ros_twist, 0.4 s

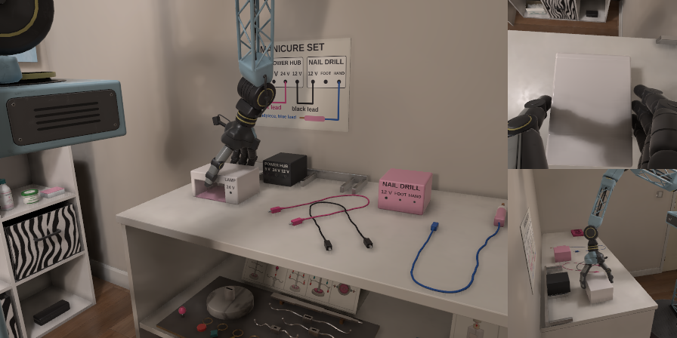R 690 234 72, -9 41 -91, 98 20 -1, 141, tips 0 -83 176, 30 81 178, 0 81 178, -30 81 178. Base. Camera -128 -655 420, 70 66 -27, 68 -73 -4

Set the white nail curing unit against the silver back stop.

twist: {linear: {x: 0.000, y: 0.000, z: 0.000}, angular: {x: 0.00, y: 0.00, z: 0.00}}
gripper: {position: 0.122}
thumb: {thumb_x: 0.000, thumb_y: 0.012, thumb_z: 0.000}
index: {index_x: 0.000, index_y: -0.023, index_z: 0.000}
middle: {middle_x: 0.000, middle_y: -0.023, middle_z: 0.000}
ring: {ring_x: 0.000, ring_y: -0.023, ring_z: 0.000}
cmd_vel: {linear: {x: 0.000, y: 0.000}, angular: {z: 0.000}}
